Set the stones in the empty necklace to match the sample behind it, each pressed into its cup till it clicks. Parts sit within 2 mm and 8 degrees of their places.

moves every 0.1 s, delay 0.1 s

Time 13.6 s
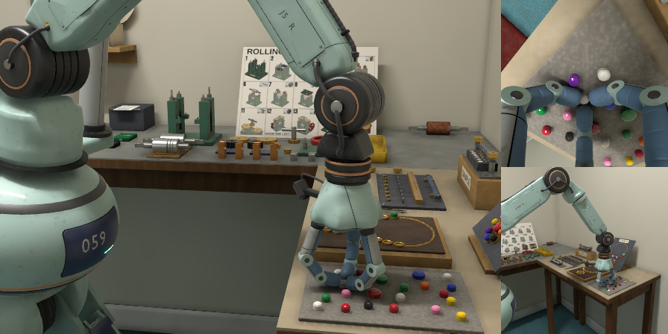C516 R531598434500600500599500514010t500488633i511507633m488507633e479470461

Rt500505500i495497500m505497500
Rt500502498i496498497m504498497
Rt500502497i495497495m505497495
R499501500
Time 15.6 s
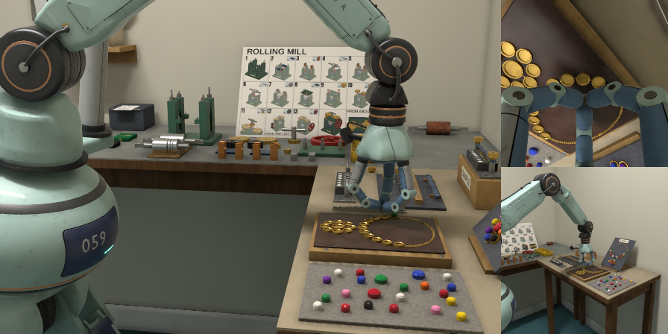C516 R555590490500600500599500514006t500489632i510505632m490506632e488471489

R503505507500500500500
hold
hold
hold
R500504500
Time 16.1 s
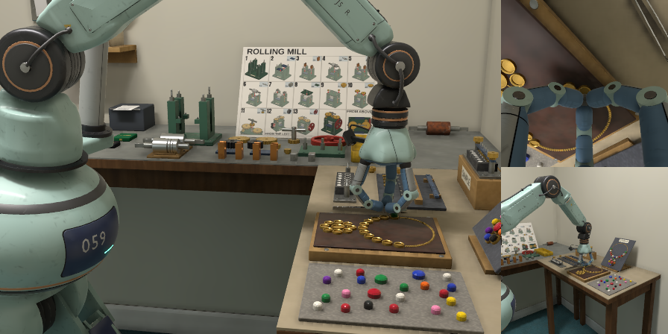C516 R556591492500600500599500514006t500489632i510505632m490506632e489473490

R499508500
R499509500
R500508500
R500508500
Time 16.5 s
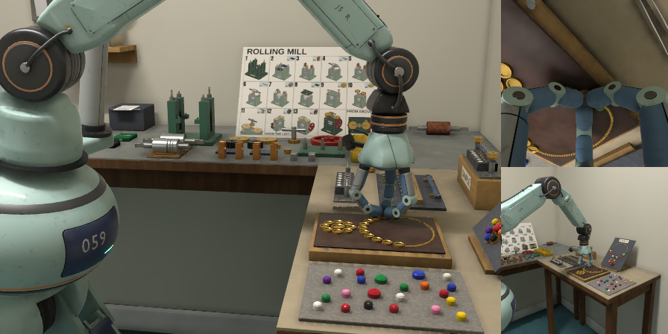C516 R556594492500600500599500514006t500489632i510505632m490505632e490474490

R500510500
Rt500504498i495498497m505497497
R500507500i494497497m506497497
R500502500t500505498i493496496m507496496
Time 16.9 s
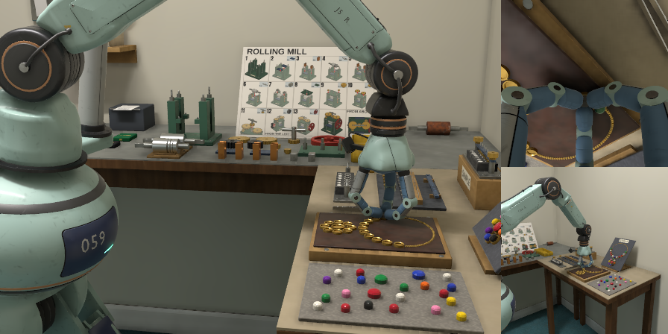C516 R556595492500600500599500514007t500489631i510506631m490506631e490474490

R500496500
R500495500t500506497i491495495m508495495
Ri491495494m509495494
Rt500507495i490494492m510494492
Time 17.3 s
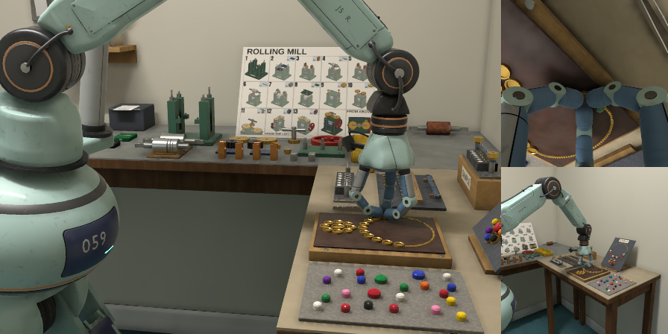C516 R556594492500600500599500514006t500490632i510505632m490506633e490474490

Ri489494491m511494491
Rt500506495i492495493m508495493
R500499500t500502499i497498498m503498498
Rt500499500i501501500m499501500
Rt500497500i503502500m497502500
R500497500t500494500i505503500m495503500
R500494500t500494500
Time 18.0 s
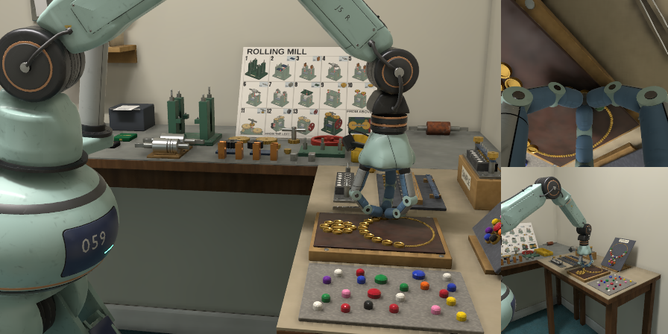C516 R556593492500600500599500514010t500488632i511506632m488507632e489474490

R500490498
R500490492500498500500
R501492483500496500500
R503496471500496500500
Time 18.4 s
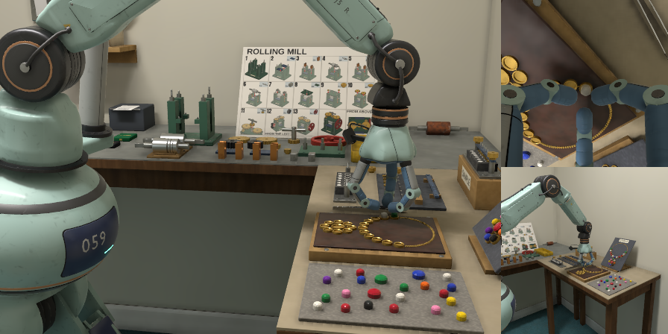C516 R556589489500600500599500516018t500483632i515508633m485508633e488472489

R504499461500496500500
R504501455500496500500
R504500454500495500500
R504500453500495500500
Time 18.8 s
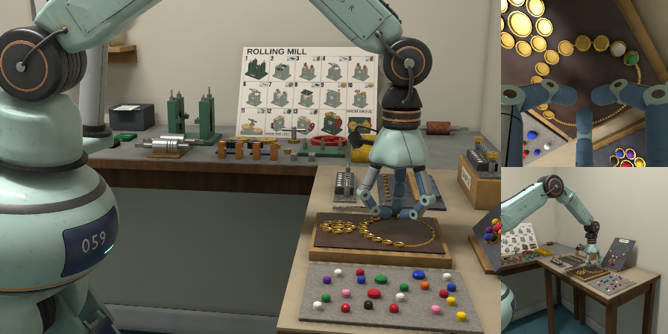C516 R558589472500600500598500522018t500483632i515508633m485508633e489474480

R504500453500495500500
R504500452500495500500
R504500453499496500500
R505501453499496500500
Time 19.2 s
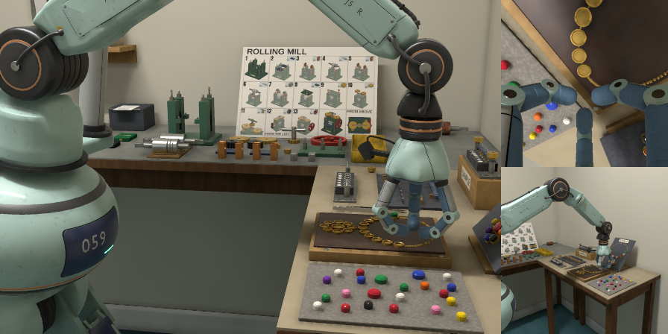C516 R560589451500600501596500530018t500483632i515508633m485508633e490480470

R505502454500495500500
R504508458500495500500
R503514464499496500500
R502516475499497499500
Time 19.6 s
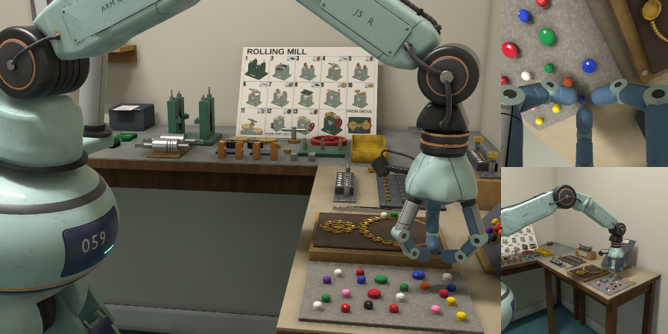C516 R562591432499600501593500536018t500483632i515508633m485509633e491490461

R501513485500498499500
R501507493
R501502498499499500500
R500500500
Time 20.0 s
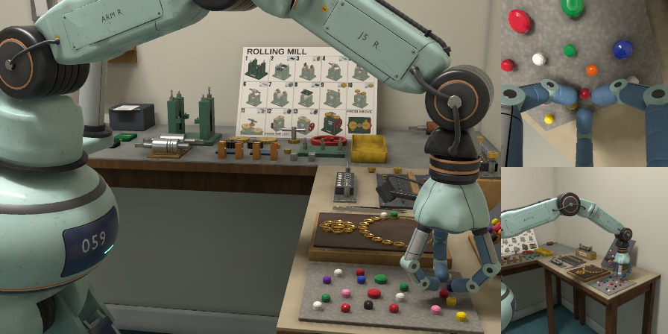C516 R563596426500600500592500539018t500483632i515508633m485509633e492494458

hold
R500501501t500505500i496498500m504498500
R500505501
R500510501t500505500i496498500m504498500
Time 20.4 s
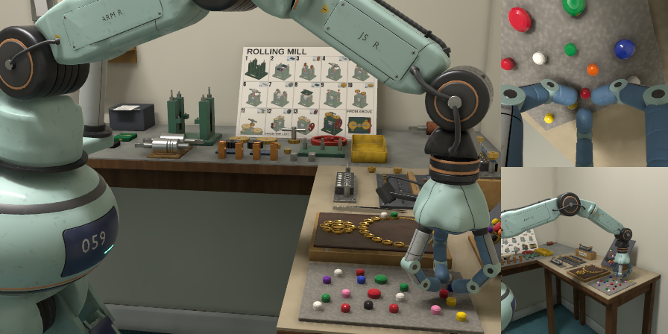C516 R563596426500600500592500539014t500485632i513507633m487508633e492494459

R500508501t500504500i496498500m504497500
Rt500504500i496498500m504497500
Rt500499500i499499499m501500499
Rt500502498i496497496m505498496
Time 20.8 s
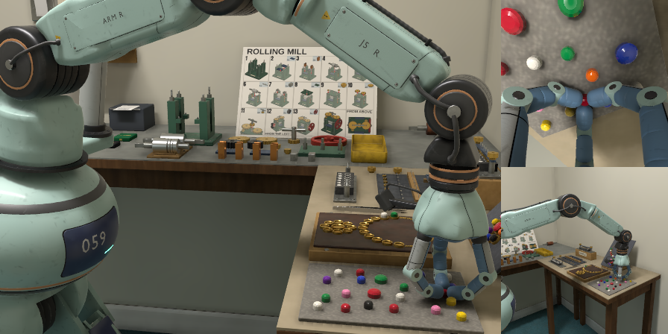C516 R563598426500600500592500539007t500489633i510506633m490506634e492495459

Rt500503497
R500500500t500504498i495497497m505497497
R500495500t500504498
R500488502t500505498i494497497m506496497
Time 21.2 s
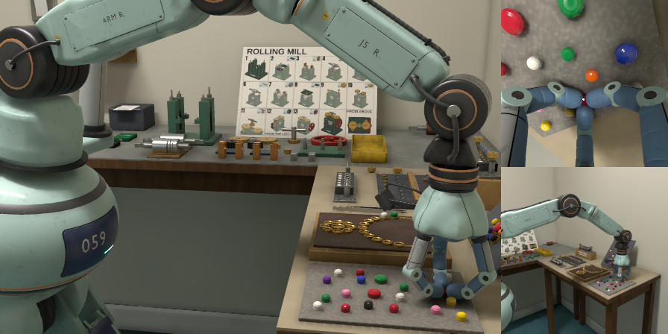C516 R563598426500600500592500539006t500489632i510505632m490506632e492494459

R499482509t500505497m506496496
R497479520t500506496i493496495m507495495
R494482534i492496494m508495494
R493488544t500507495i491495494
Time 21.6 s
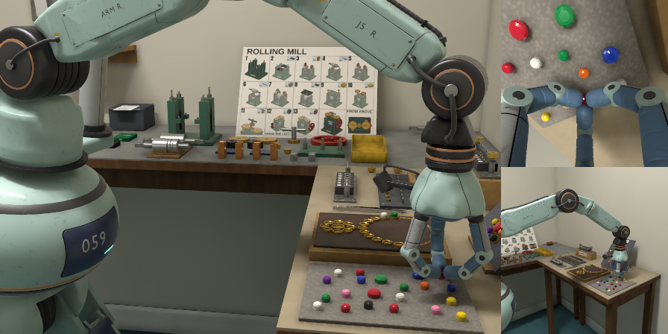C516 R562590432500600500592500539006t500489633i509505633m491506633e490485464

R492494550i491495493m509494493
R491498553
R491500554t500509494i489494492m511493492
R492500555t500509493m511493491
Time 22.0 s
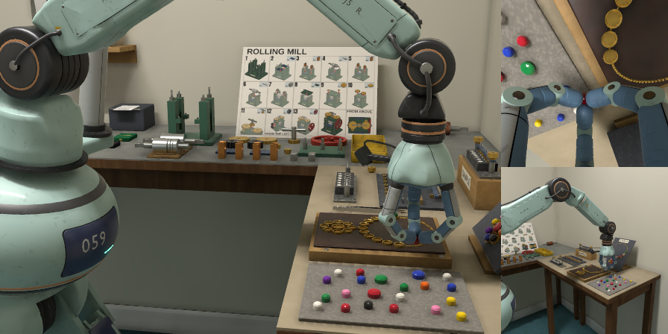C516 R558588455500600499592500539006t500489633i509505633m491506633e488475475

R492500554t500510493i488493491m512492490
R492501553i488493490
R492502548t500511492i487493489m513491489
R493504542
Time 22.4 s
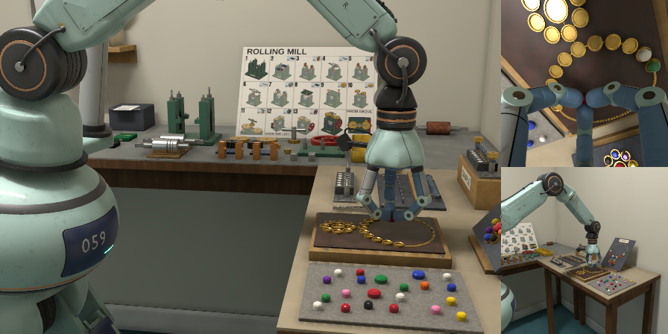C516 R554589478500600499592500539006t500489633i509505633m491506633e486470485

R496506529t500512491i486492488m514491488
R498507517i485491488m515490487
R499505508t500513490i484491487m515490486
hold
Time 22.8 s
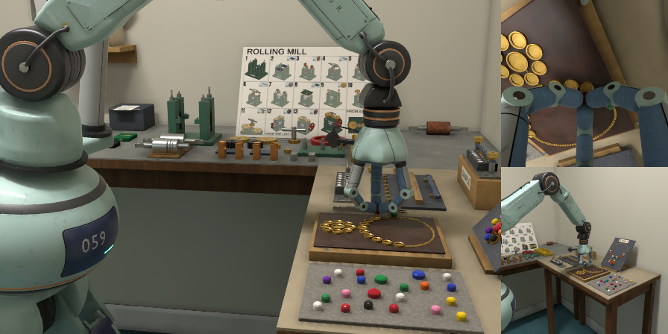C516 R552591490500600499592500539006t500489633i509505633m491506633e487470489

hold
Rt500512491i486492488m514491488
Rt500511491i487492489m513491489
R500503499
R499507499
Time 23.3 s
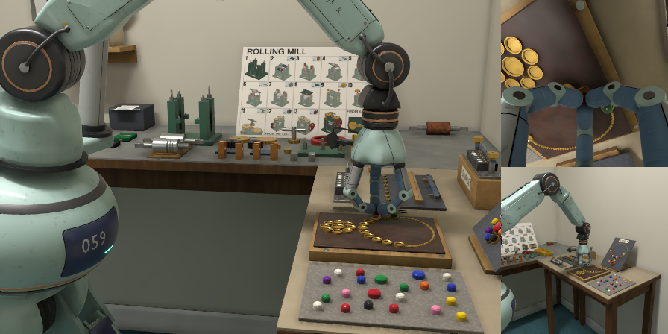C516 R552591490500600500592500539006t500489633i509505633m491506633e487470489

R500509499
R500508500
R500509500t500512491i486492489m514490488
R500512500t500513490i484491487m515489487
